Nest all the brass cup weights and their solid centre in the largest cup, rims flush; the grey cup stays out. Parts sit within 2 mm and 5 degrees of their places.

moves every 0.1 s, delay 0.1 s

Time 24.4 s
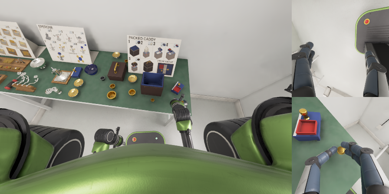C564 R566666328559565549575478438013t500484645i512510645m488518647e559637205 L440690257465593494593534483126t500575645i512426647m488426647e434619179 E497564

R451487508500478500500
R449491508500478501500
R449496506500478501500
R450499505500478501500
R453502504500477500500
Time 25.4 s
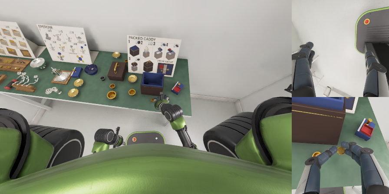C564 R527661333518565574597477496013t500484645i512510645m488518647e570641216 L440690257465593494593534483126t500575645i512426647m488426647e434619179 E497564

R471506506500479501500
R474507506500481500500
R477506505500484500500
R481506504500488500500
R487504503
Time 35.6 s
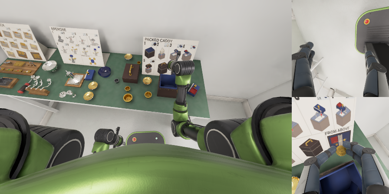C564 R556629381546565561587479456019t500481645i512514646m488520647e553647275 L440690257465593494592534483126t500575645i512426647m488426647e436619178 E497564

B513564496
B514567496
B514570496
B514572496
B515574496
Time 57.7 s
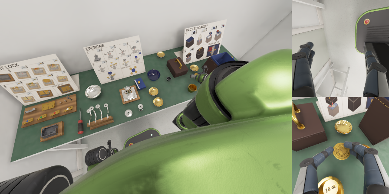C564 R606657384515565575599485493032t500475644i512517644m488530647e557648286 L437690233470593481592534519126t500575645i512426647m488426647e461619159 E475564

R551499513501516500500
R541503510500513500500
R531504507500510499500
R517503504500506499500
hold
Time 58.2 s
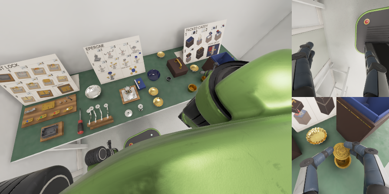C564 R627657389531565570595485472032t500475644i512517644m488530647e565645292 L437690233470593481592534519126t500575645i512426647m488426647e461619158 E475564

R501499500
hold
hold
hold
hold
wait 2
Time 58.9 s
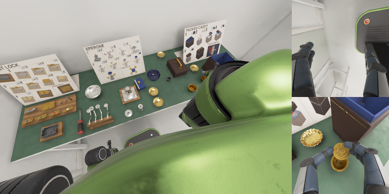C564 R630657390533564569594485470032t500475644i512517644m488530647e565645292 L437690233470593481592534519126t500575645i512426647m488426647e461619159 E475564

R498498499t500509498m500484495
hold
hold
R499498499
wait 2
R496503492
R493508486
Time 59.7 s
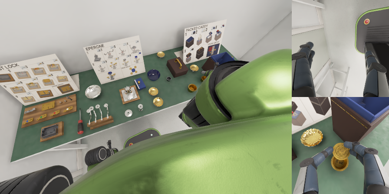C564 R629657390533564569594485470032t500474645i512517644m488529646e565645292 L437690233470593481592534519126t500575645i512426647m488426647e461619159 E475564

R492514483
R493516486
R496516491
R498514495
R499508498
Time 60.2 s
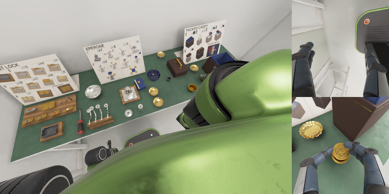C564 R627663385533564569594485470032t500474645i512517644m488529646e561647288 L437690233470593481592534519126t500575645i512426647m488426647e461619159 E475564

hold
hold
hold
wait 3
R499499500t500505499m500492499
Rt500499500m500499500
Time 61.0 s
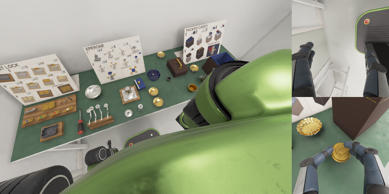C564 R627665384533564569594485470032t500474645i512517644m488529646e560647287 L437690233470593481592534519126t500575645i512426647m488426647e461619159 E475564

Rt500499500i500502500m500501500
Rt500498500i500503500m500502500
Rt500496500i500506501m500505500
Rt500487500i500519502m500512500
Ri500519502m500509500
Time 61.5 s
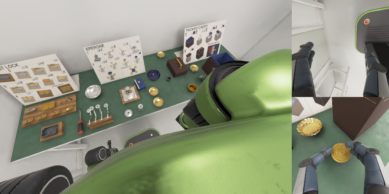C564 R627665384533564569594485470040t500470645i512521645m488533647e561647287 L437690233470593481592534519126t500575645i512426647m488426647e461619159 E475564

Rm500505500
Rt500497501i500507501
hold
R500501499i500502500
R501504499501501501500
R502507499501502502500
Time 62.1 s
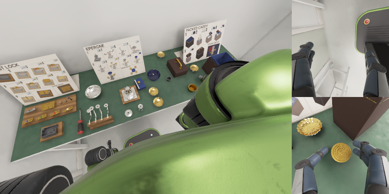C564 R627665384533564569594485470063t500459646i512539647m488540647e561647287 L437690233470593481592534519126t500575645i512426647m488426647e461619159 E475564

R502509499
R501508499501501502500
hold
hold
hold
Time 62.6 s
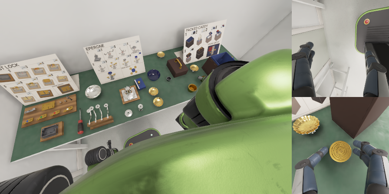C564 R628669384532564570594488468064t500459646i512539646m488540647e560647287 L437690233470593481592534519126t500575645i512426647m488426647e461619159 E475564

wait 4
Rt500508500i500492500m500492500
Rt500512500i500488500m500488500
Rt500512500i500488500m500488500
Rt500503499i500499500m500499500
Rt500509497i500498499m500494498
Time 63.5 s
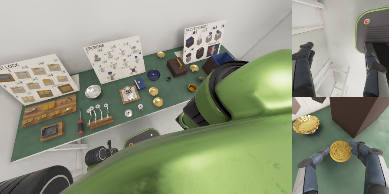C564 R628669384532564570594488468049t500466646i512529647m488534647e560647287 L437690233470593481592534519126t500575645i512426647m488426647e461619159 E475564

Rt500515495i500494498m500488497
Rt500517495i500491497m500485496
Rt500517496i500491498m500481496
Ri500494499m500480496
Rm500479496
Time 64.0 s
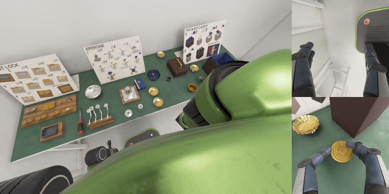C564 R628669384532564569594488468042t500470644i512521644m488536647e560647287 L437690233470593481592534519126t500575645i512426647m488426647e461619159 E475564

Rt500514497
hold
R498497499
R492488495
R484477490
R472467484
R462463478
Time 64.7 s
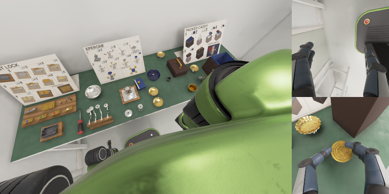C564 R626666383532564569594488468041t500470645i512519644m488537647e559647285 L437690233470593481592534519126t500575645i512426647m488426647e460619158 E475564

R454466473
R451470470
R452479470
R456487473
R463495478
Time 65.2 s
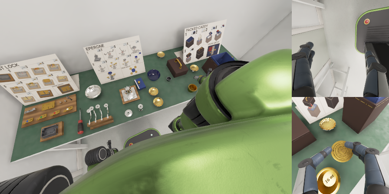C564 R608654372532564569594488468041t500470645i512519644m488537647e547650276 L437690233470593481592534519126t500575645i512426647m488426647e461619159 E475564

R472500483
R483501490
R492501495
hold
hold
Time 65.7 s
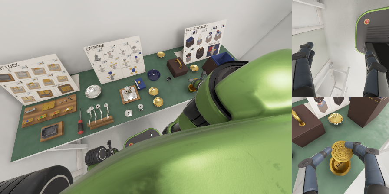C564 R597653366532564570594488468041t500470645i512519644m488537647e538650268 L437690234470593481592534519126t500575645i512426647m488426647e461619159 E475564

hold
hold
hold
R496502493
R493506487
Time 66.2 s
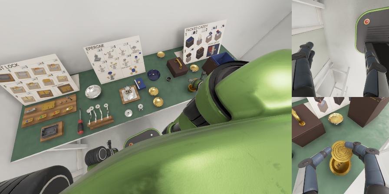C564 R597653366532564570594488468041t500470645i512519644m488537647e538650268 L437690233470593481592534519126t500575645i512426647m488426647e461619159 E475564

R490510482
R490512482
R493515487
R496518493
R499516497
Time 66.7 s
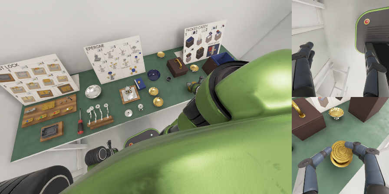C564 R594658360532564570594488468041t500470645i512519644m488537647e531649263 L437690234470593481592534519126t500575645i512426647m488426647e461619159 E475564

R500512499t500513497m500478495
R500506499
hold
R499500499
hold
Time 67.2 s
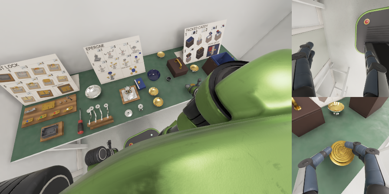C564 R594663360532564570594488468041t500470645i512519644m488537647e529648261 L437690233470593481592534519126t500575645i512426647m488426647e461619159 E475564

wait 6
R500498500
hold
hold
hold
R500500500t500510498m500483496
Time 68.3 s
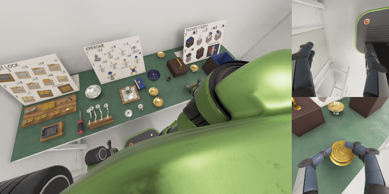C564 R594663360532564570594488468041t500470645i512519644m488537647e530648261 L437690233470593481592534519126t500575645i512426647m488426647e461619159 E475564

Rt500503499m500494499
Rt500499500i500501500m500501500
Rt500498500i500502500m500502500
Rt500497500i500504500m500503500
R499500499t500492501i500516502m500507500
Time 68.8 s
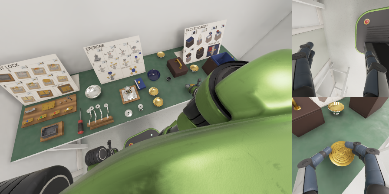C564 R594663360532564570594488468043t500469645i512519644m488538647e530648262 L437690234470593481592534519126t500575645i512426647m488426647e461619159 E475564

Ri500517503m500504500
Ri500514502m500499500
Rt500498500m500496500
Ri500503500
R500498500t500499500i500502500
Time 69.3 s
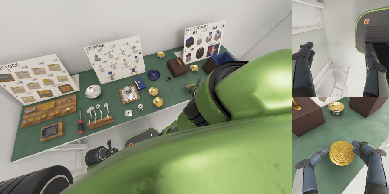C564 R594663360532564570594488468061t500461646i512537646m488540647e530648261 L437690234470593481592534519126t500575645i512426647m488426647e461619159 E475564

R502487498
R504473496
R508458493
R511449490
R512445487
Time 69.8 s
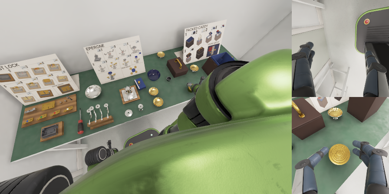C564 R596654358532564570594488468061t500460646i512538646m488539647e532649263 L437690234470593481592534519126t500575645i512426647m488426647e461619159 E475564

R513446485
R511453486
R509462489
R505476493
hold
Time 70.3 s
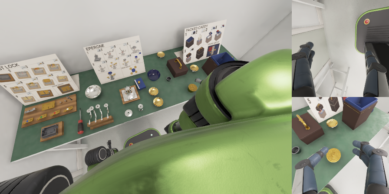C564 R600634353532564570594488468061t500460646i512538646m488539647e542650272 L437690234470593481592534519126t500575645i512426647m488426647e461619159 E475564

hold
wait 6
R500499500
hold
hold
hold
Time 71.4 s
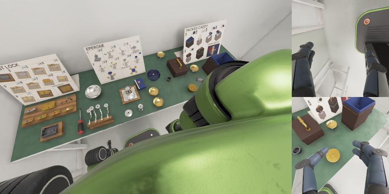C564 R601632352532564570594488468061t500460646i512538646m488539647e544650273 L437690234470593481592534519126t500575645i512426647m488426647e461619159 E475564

hold
hold
hold
hold
hold
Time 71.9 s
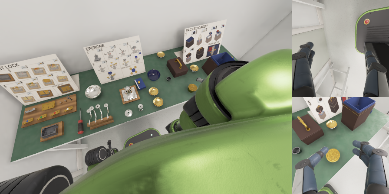C564 R601632352532564570594488468061t500460646i512538646m488539647e544650273 L437690234470593481592534519126t500575645i512426647m488426647e461619159 E475564

done
